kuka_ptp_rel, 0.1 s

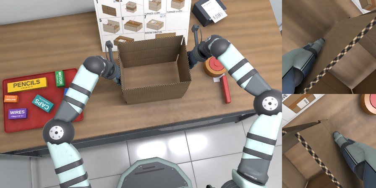R joints 113 30 55 68 51 -45 51, 597 -151 225, 4 90 -43, 3 -44 -90, 25, tips 47 87 63, 23 121 81, 4 129 86, -15 120 83. L joints 100 18 83 61 69 -28 49, 588 21 217, 1 -90 -43, -2 -43 90, 26, tips 46 -87 63, 22 -121 80, 4 -130 82, -15 -124 79. Torso joints 781. Base. Camera 231 59 1222, 25 -5 -97, -18 -98 1

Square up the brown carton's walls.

R: PTP_REL {A1 -0.35, A2 -0.07, A3 -1.05, A4 -0.07, A5 -1.38, A6 -0.42, A7 0.51}
R: GRIP(10.1)
L: PTP_REL {A1 -0.65, A2 0.38, A3 -0.01, A4 0.36, A5 -0.53, A6 0.49, A7 -0.10}
L: SET_index({index_x 1.2, index_y 0.1, index_z 0.8})
L: SET_middle({middle_x -0.7, middle_y 0.4, middle_z 1.6})
L: SET_ring({ring_x -0.1, ring_y 0.3, ring_z 1.1})
